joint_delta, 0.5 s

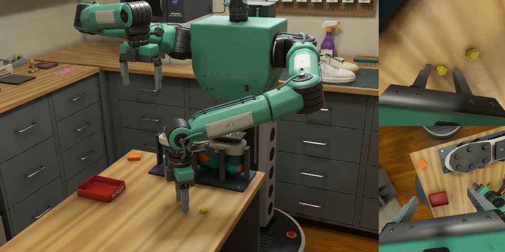R joints 114 29 -93 95 -69 97 -114, 569 -100 1157, 0 0 -100, 0 100 0, 110. L joints 87 21 -100 71 91 -78 5, 703 107 865, 0 0 -100, 71 70 0, 50. Torso joints 612. Base. Camera 1653 692 1547, -80 -47 -37, -49 87 -4

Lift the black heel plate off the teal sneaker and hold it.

L503500502501502495501525 B500500500
